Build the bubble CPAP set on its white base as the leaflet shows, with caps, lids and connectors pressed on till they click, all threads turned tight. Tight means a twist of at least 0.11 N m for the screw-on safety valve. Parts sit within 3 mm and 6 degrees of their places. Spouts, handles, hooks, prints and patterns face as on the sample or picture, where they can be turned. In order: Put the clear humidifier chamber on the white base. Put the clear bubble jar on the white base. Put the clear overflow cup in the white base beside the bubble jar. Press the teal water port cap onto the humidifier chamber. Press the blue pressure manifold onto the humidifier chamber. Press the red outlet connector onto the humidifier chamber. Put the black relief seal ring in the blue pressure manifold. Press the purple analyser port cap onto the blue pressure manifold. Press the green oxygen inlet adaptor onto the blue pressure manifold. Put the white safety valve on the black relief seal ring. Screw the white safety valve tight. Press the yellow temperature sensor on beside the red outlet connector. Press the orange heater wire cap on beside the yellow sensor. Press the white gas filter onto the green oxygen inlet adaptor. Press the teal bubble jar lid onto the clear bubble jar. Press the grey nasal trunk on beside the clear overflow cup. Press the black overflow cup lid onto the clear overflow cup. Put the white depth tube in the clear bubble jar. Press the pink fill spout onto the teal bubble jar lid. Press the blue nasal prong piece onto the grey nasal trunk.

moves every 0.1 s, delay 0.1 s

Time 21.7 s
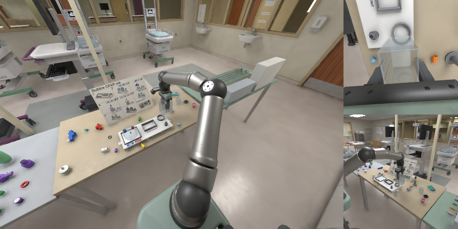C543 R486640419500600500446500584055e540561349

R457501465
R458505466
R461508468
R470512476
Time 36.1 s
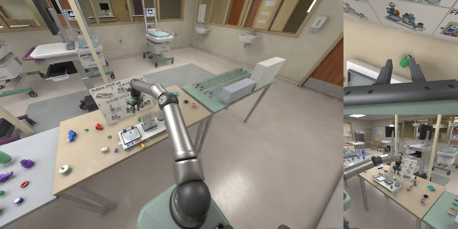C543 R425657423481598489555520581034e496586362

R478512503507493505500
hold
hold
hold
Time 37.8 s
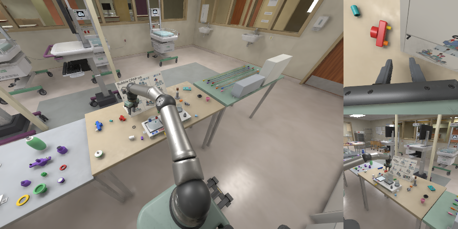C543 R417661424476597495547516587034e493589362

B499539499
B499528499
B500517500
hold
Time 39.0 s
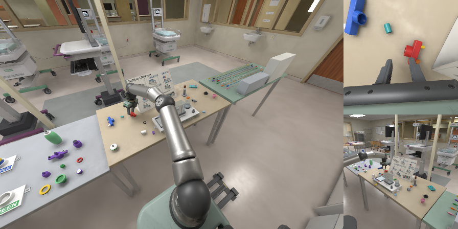C543 R413661424473596498543514589034e492589362

R458503503513488507500
R463508502511490506500
R475511502508493504500
R487507501505496503500
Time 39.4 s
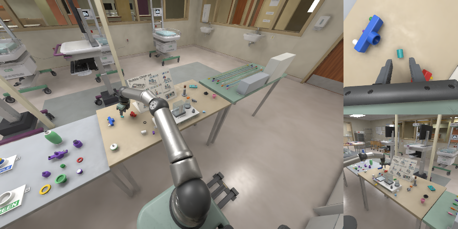C543 R397664425464593508527502596034e484593360

R496502500
R501500501500500500500
hold
hold
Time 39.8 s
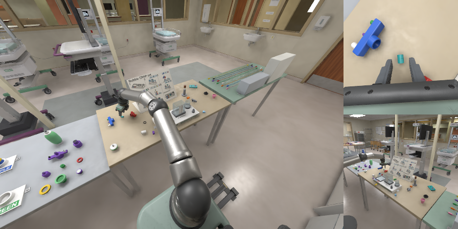C543 R395665426463592510525500597034e483594360

hold
R500500500
R501500500
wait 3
R500506500500499500500
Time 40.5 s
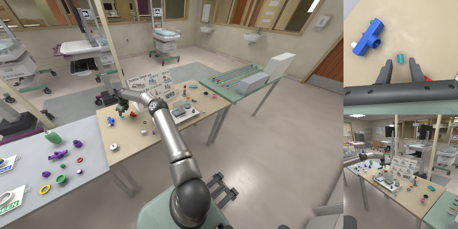C543 R395665425463592510525500597034e483594360

R500512500
R498515500
R497514500
R497513500
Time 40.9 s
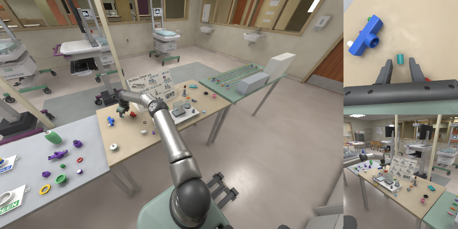C543 R395669425463592509524500597034e482597361

R499510501
R499506501
R499504500
hold
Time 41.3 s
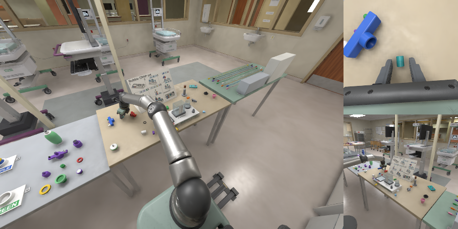C543 R394674426463592509524500597034e481600361

hold
R500500500500500500466
hold
hold
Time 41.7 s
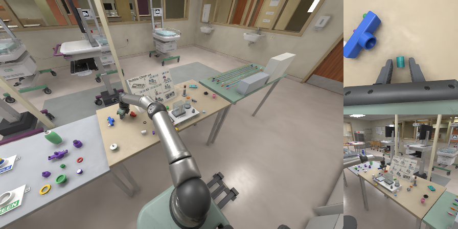C543 R394674426463592509524500597020e481600361

hold
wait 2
R504490498500498500500
R510480494500496499500
R521482485500489498500e528478505
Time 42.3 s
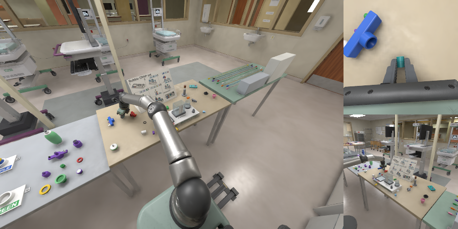C543 R395673425463592509523500597015e482598361

R530491476500481498500
R535496472499478499500
R535498470499477499500
R535500470499476499500
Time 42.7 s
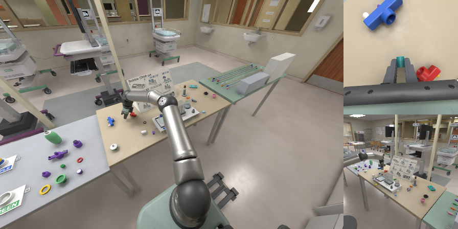C543 R406668416464593500499499600015e497589363

R536501470499476500500
R535503471499477501500
R532505474499478501500e534503502
R525508479499483501500
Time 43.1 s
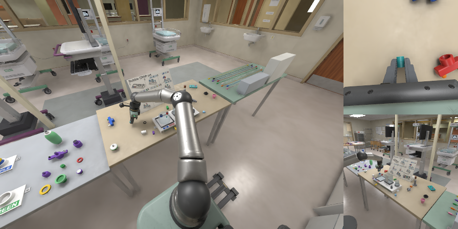C543 R422668403466593487464499593015e514584364

R517510485499488501500
R509507492499493501500
hold
hold
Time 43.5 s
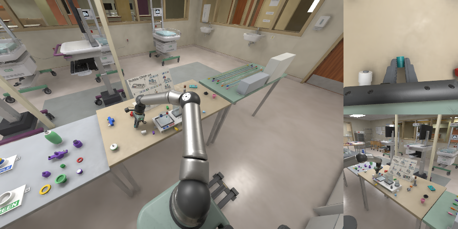C543 R430671396468592480446500584015e522586365

hold
R500504500500501500500
R500506499
R500504499
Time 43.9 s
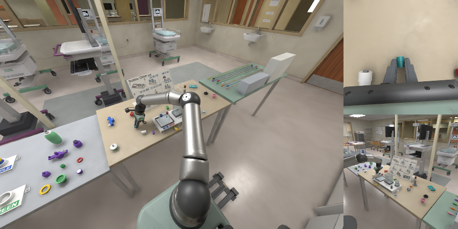C543 R430672396467592480447500585015e523587365

hold
R500501501
R500502501
R500503500
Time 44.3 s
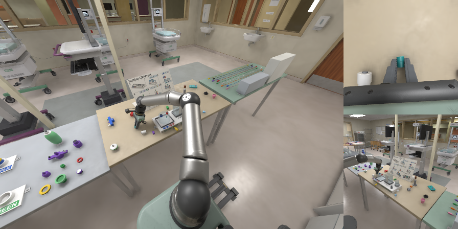C543 R430673396467592480447500585015e522587365

R500504500
R500503500
R500502500
hold
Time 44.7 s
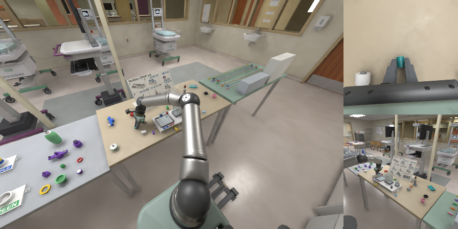C543 R430674396467592480447500585015e522588365

hold
R500500500
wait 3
R500500500500500500510
R500500500500500500509
hold
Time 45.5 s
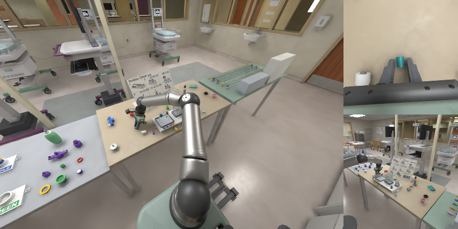C543 R430674396467592480447500585025e522588365

hold
R501495501
R503483502500500499500
R504478502503500495509
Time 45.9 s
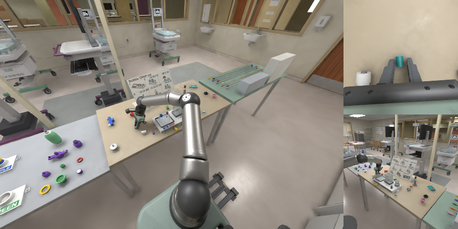C543 R431673396468592480447500585024e522587365

R501487500509500486500
R499497499513500478500
R498500499515500476500
R499500500516500476500e450481484
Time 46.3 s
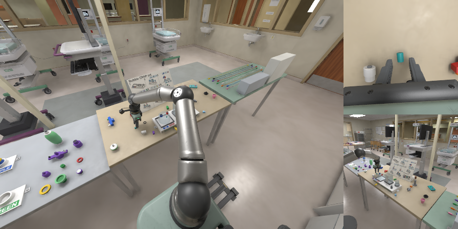C543 R431668396486599491447500585034e513576361

R498499499516500476500
R498498499516500475500
R498497499515500475500
R498497499515500476500e452509485
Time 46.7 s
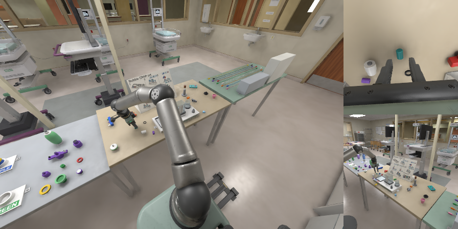C543 R430667396523596515447500585034e490570353

R498497499516500476500
R498496498516500475500
R497496498515500476500
R497496498514500478500
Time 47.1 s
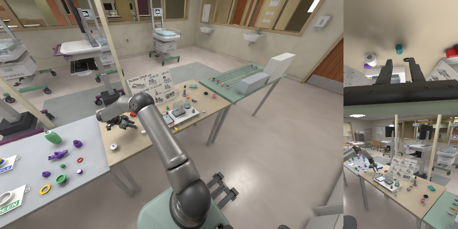C543 R429665395559572537447499585034e469575346

R497497498511500482500
R498498498507500488500
R499499499504500494500
hold
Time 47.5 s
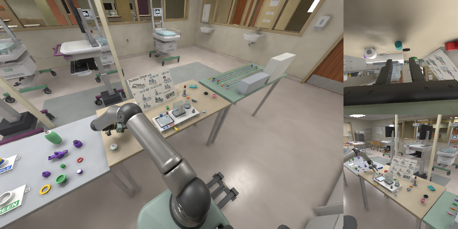C543 R428664395573550546447499585034e456584340

R500500500
Re503501503
hold
hold
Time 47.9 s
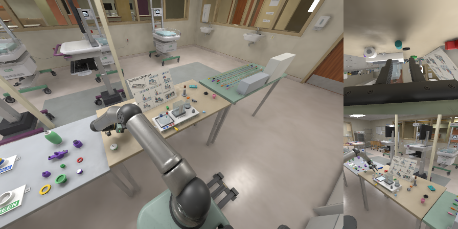C543 R428664395573550547447499585034e456585340

R502506500499500500500
R503513501
R504516502499501500500
R503515501
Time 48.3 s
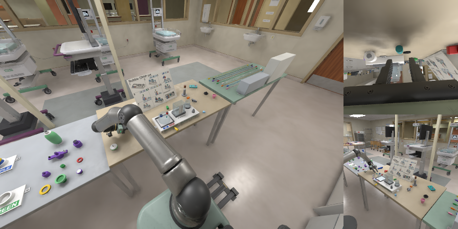C543 R429667395573550546447500585034e456587341

R503513501
R502509501
R501506501
R501504501
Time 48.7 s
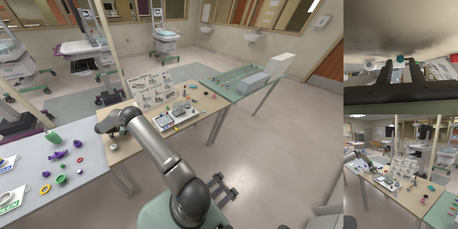C543 R430672396574550545448500585034e455590342

R500502500
R500501500
R500500500500500500466
R500500500
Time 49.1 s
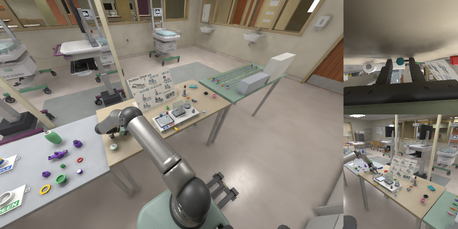C543 R430673396574550545448500585034e455591342

hold
hold
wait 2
R499487498500500501500
R500473498499500504500
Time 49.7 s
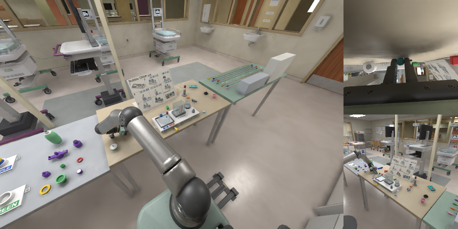C543 R430673396574550545448500585015e455591342

R513465500496500511500e532455506
R526464503493501518500
R533463504491502522500
R534464504490502523500
